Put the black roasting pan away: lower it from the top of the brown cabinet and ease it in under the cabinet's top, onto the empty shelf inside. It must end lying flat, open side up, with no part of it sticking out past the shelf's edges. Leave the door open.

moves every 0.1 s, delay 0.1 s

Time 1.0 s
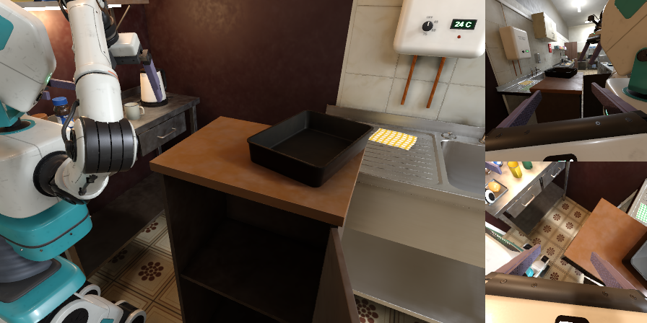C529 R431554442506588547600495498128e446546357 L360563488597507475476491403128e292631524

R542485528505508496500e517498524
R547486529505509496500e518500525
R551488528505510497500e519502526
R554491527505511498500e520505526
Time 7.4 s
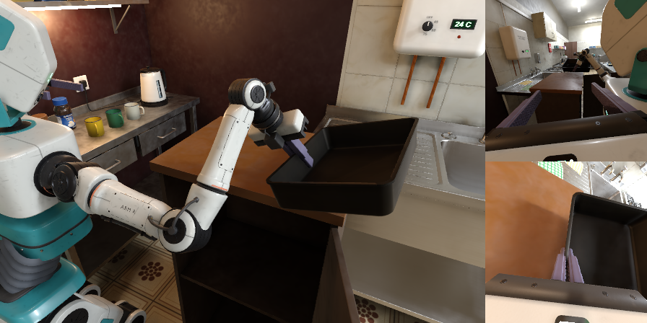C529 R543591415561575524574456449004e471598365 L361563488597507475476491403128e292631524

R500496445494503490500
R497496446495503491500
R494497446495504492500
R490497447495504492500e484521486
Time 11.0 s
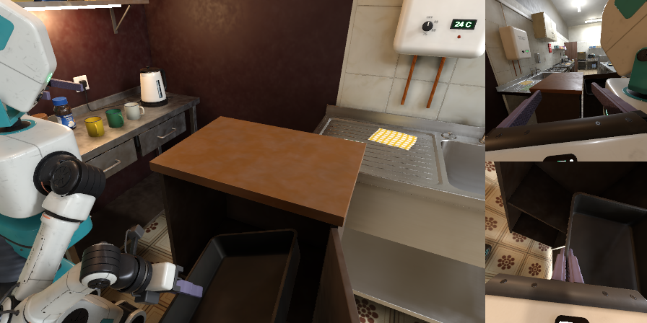C529 R473651369554576536584454471004e379647352 L360563488597507475476491403128e292631524

R499504510499495499500
R499511517499491502500
R498515522499488503500
R497518526499487504500
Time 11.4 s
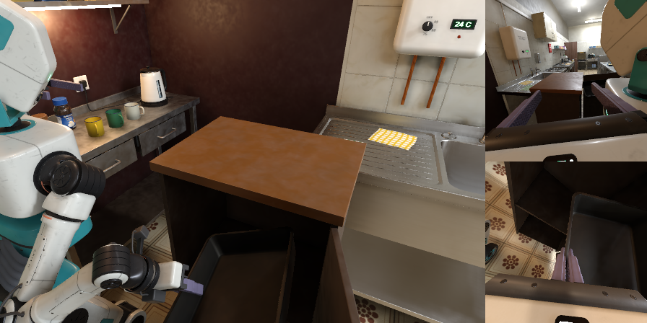C529 R473655374545579541589459480004e381647351 L360563488597507475476491403128e292631524

R496520529499485504500
R497521531499484504500e518497494
R497522531500484504500e516492490
R496523530500484503500e517495494
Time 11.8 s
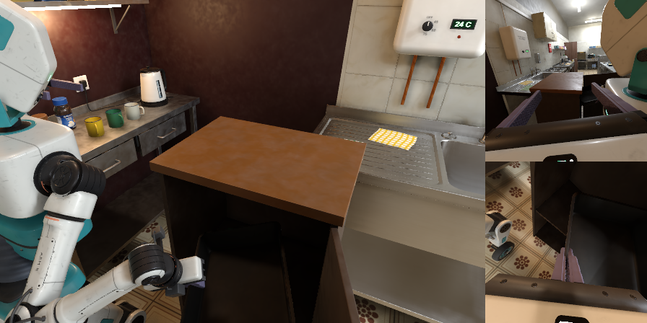C529 R471666387523584549596472503004e389647348 L360563488597507475476491403128e292631524

R497523530501485502500e520502502
R499524531501484502500e524505506
R501524531501484502500
R504525531501484501500
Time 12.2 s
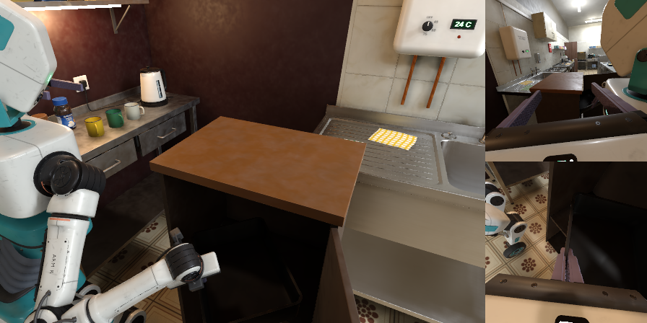C529 R470678401500585552595483528004e400646346 L360563488597507475476491403128e292631525

R507526530501484500500
R511526530501483499500
R516527529502483499500
R519527528502484499500
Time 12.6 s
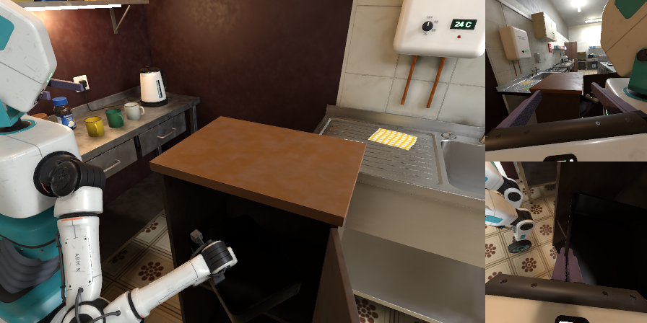C529 R474693415478585548583491555004e422647351 L360563488597507475476491403128e292631524

R520527526501485498500e539504525
R520525525502486497500
R520523524503487496500
R519521521503488496500
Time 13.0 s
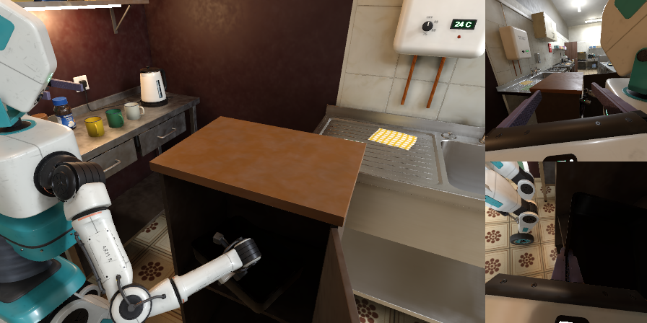C529 R481704424465585541570494571004e437647359 L360563488597507475476491403128e292631524

R518519519503489496500
R517517518503490496500
R516515517503492496500
R514514515503493496500
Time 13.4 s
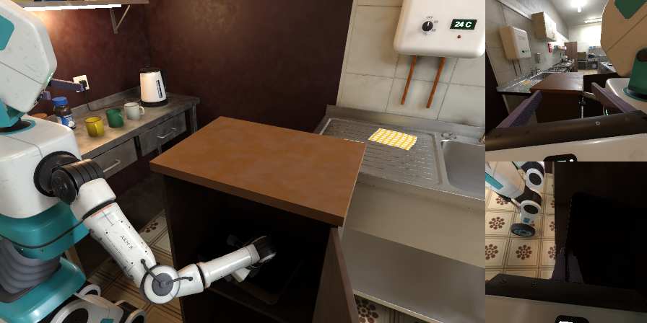C529 R488714431459585533556495583004e450646371 L361563488597507475476491403128e292631524

R512513512503494497500
R509511509504495497500
R506509506504497497500
R503507504503498497500
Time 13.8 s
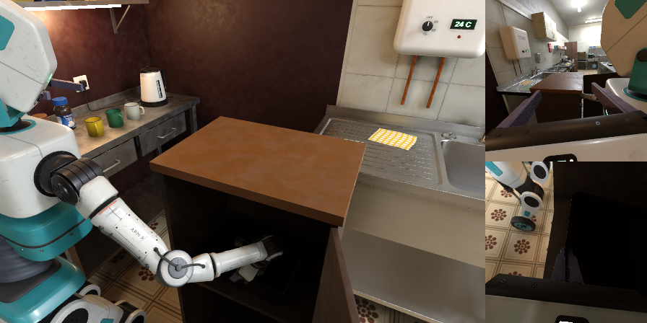C529 R493720435457585530548494588004e456645382 L361563488597507475476491403128e292631524

R502505502501498498500
R501503500500498498500
hold
hold
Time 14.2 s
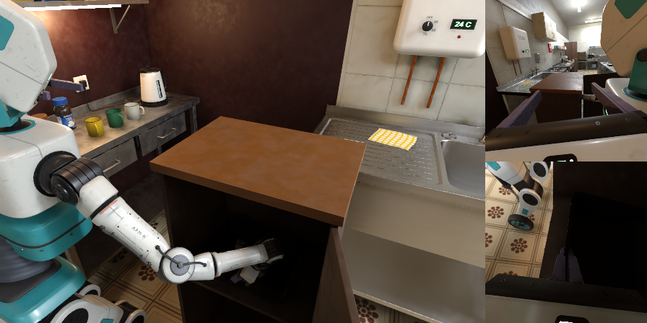C529 R493722436456584531546491588004e457645384 L360563488597507475476491403128e292631524

hold
R500497500499500497500
hold
hold
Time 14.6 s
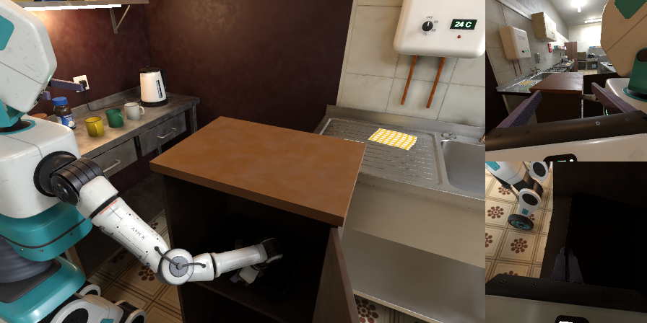C529 R493722436457585531547491588004e456646384 L360563488597507475476491403128e292631524

R502499500
R501501500501499501538
hold
hold
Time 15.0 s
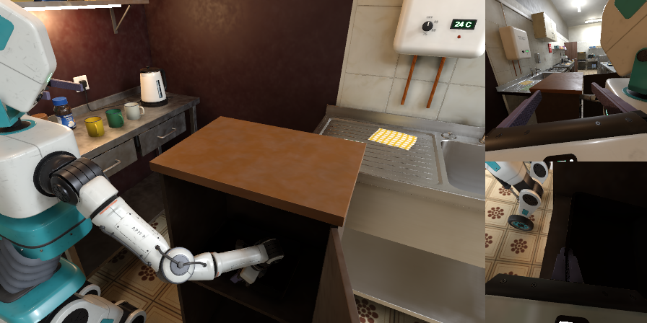C529 R493722436456584531547491588004e457645385 L360563488597507475476491403128e292631524

hold
hold
hold
R500500500
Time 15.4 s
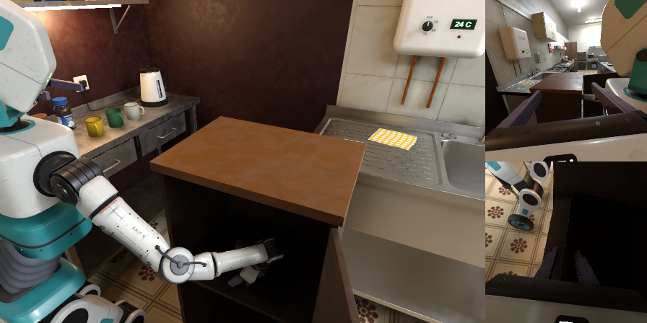C529 R493722436456584531546491588042e457645384 L360563488597507475476491403128e292631524

R500491499500499501500
R501479498
R503466496
R502458493
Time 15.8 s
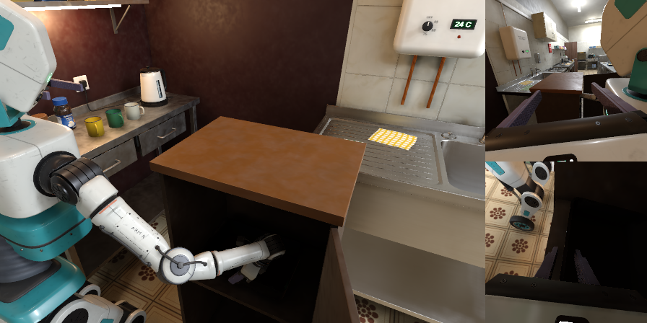C529 R493716436456584531545491589042e457644383 L360563488597507475476491403128e292631524

R499469480500500500500e496493476
R494489465e488498472
R489505455499501500500e482500469
R486512451e480499468
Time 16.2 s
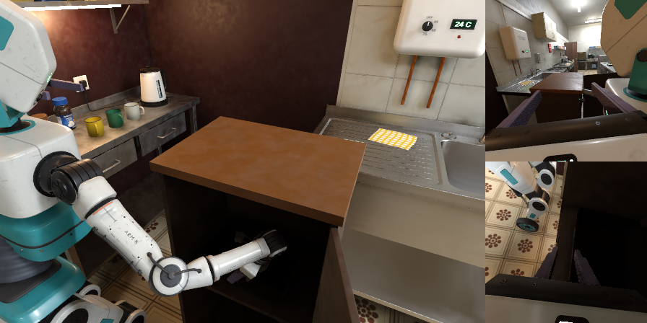C529 R491707422457585531546491588042e453641369 L360563488597507475476491403128e292631524

R484514452498500501500e480499472
R485512457498500501500e482499477
R488509466
R491506475
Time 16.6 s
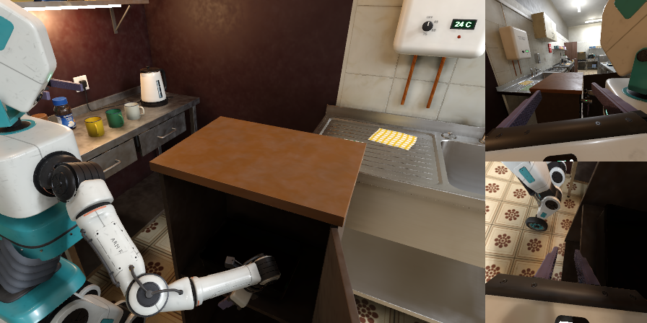C529 R486711405457585529547493588042e446641360 L360563488597507475476491403128e292631524

R495503486
R498501495
R500500499499500500500
hold
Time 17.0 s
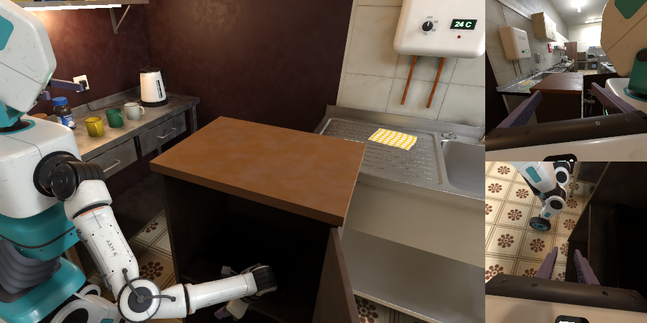C529 R484713400457585529547493588042e443640356 L360563488597507475476491403128e292631524

hold
hold
hold
hold
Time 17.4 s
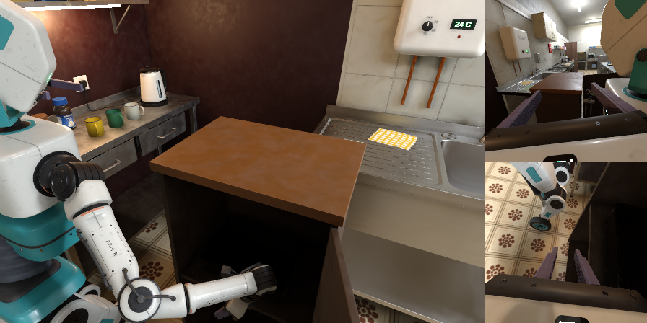C529 R484713400457585529547494588042e443640356 L360563488597507475476491403128e292631524

hold
hold
hold
hold
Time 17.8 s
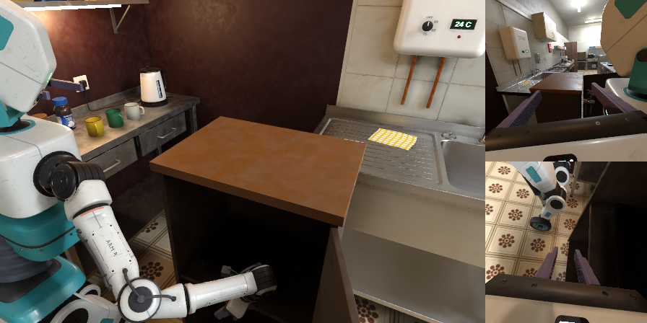C529 R484713400457585529547494588042e443640356 L360563488597507475476491403128e292631524

hold
hold
hold
hold
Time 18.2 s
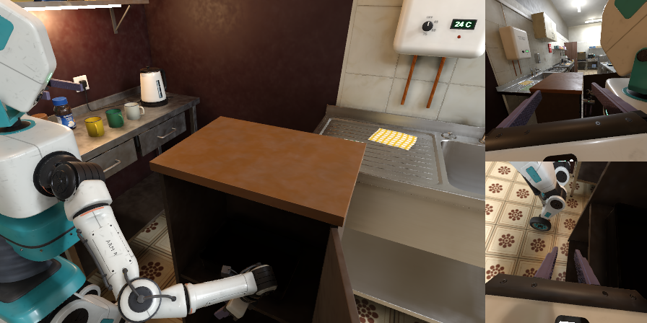C529 R484713400457585529547494588042e443640356 L360563488597507475476491403128e292631524

hold
hold
hold
hold
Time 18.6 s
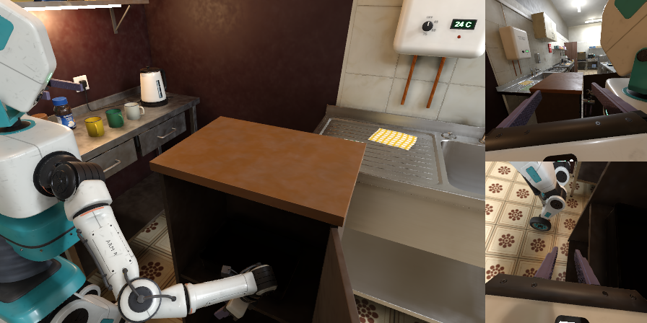C529 R484712400457585529547494588042e443640356 L360563488597507475476491403128e292631524

done
